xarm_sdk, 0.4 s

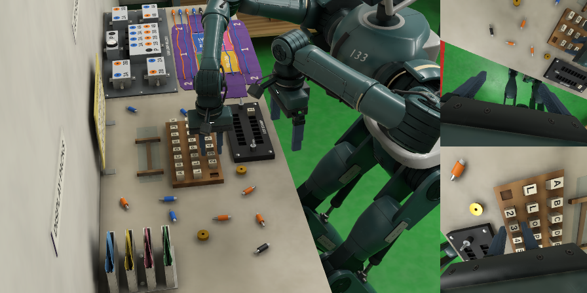R 472 -27 48, -1 -1 -100, 98 -18 -1, 32. L 361 188 239, 0 0 -100, 0 -100 0, 110. Base. Camera 830 1209 1083, -23 -75 -62, -95 31 -2
right.set_servo_cartesian([472.1, -27.1, 47.9, -179.6, 0.4, 79.8])
right.set_gripper_position(245)
left.set_servo_cartesian([360.5, 187.6, 239.2, -180.0, 0.0, 0.0])
left.set_gripper_position(850)
base.move(0.0, 0.0, 0.0)

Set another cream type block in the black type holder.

right.set_servo_cartesian([472.3, -27.8, 34.4, -179.9, 0.3, 79.8])
left.set_servo_cartesian([360.4, 187.6, 239.2, -180.0, 0.0, 0.1])
base.move(-0.2, -0.1, 0.0)
